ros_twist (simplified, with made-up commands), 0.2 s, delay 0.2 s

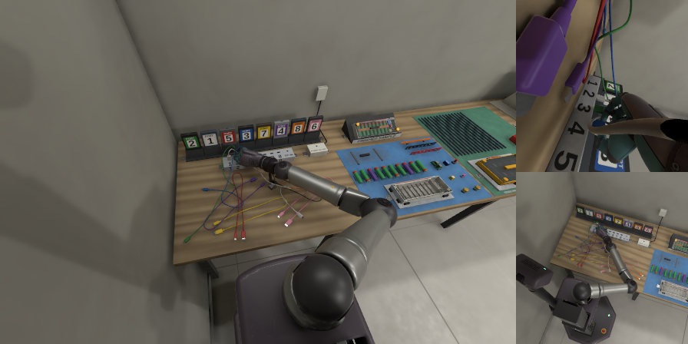R 670 77 57, 94 11 -33, -6 98 17, 3, tips 15 34 107, 19 60 109, 6 45 63, -10 43 55, -22 42 51. Base. Camera 15 138 762, 60 -12 -79, -19 -98 0

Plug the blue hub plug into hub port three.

twist: {linear: {x: 0.002, y: 0.001, z: 0.000}, angular: {x: 0.00, y: 0.00, z: 0.28}}
gripper: {position: 0.000}
thumb: {thumb_x: 0.000, thumb_y: 0.000, thumb_z: 0.000}
index: {index_x: 0.000, index_y: 0.000, index_z: 0.000}
middle: {middle_x: 0.000, middle_y: 0.000, middle_z: 0.000}
ring: {ring_x: 0.000, ring_y: 0.000, ring_z: 0.000}
little: {little_x: 0.000, little_y: 0.000, little_z: 0.000}
cmd_vel: {linear: {x: 0.000, y: 0.000}, angular: {z: 0.00}}
